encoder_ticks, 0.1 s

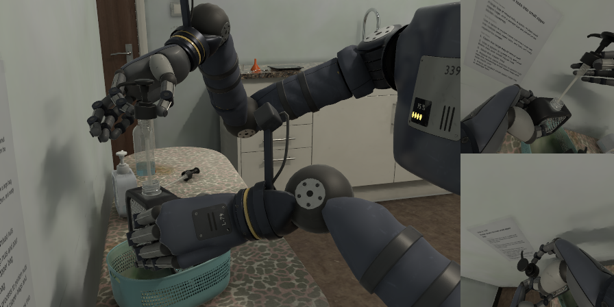R joints 61 28 -40 113 54 -75 99, 559 5 1032, 5 86 -50, 97 -17 -20, 49, tips 13 23 125, 24 60 123, 4 115 124, -13 111 120, -28 104 103. L joints 27 33 -39 123 15 -53 102, 548 38 887, 33 -83 -44, -94 -35 -5, 34, tips 15 -21 124, 21 -70 126, 4 -70 125, -13 -70 121, -28 -88 110. Torso joints 572. Camera 555 565 1126, -19 -94 -27, -98 20 -3
2743,2365,1589,3332,2660,1192,3179,49,13,23,125,24,60,123,4,115,124,-13,111,120,-28,104,103,2353,2425,1608,3452,2223,1447,3207,34,15,-21,124,21,-70,126,4,-70,125,-13,-70,121,-28,-88,110,572

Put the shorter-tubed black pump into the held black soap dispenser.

2705,2374,1581,3341,2639,1220,3172,34,17,39,122,22,48,118,4,114,124,-13,111,120,-28,104,103,2353,2425,1608,3453,2223,1447,3208,19,18,-56,112,20,-51,120,4,-60,122,-12,-65,120,-28,-89,110,573
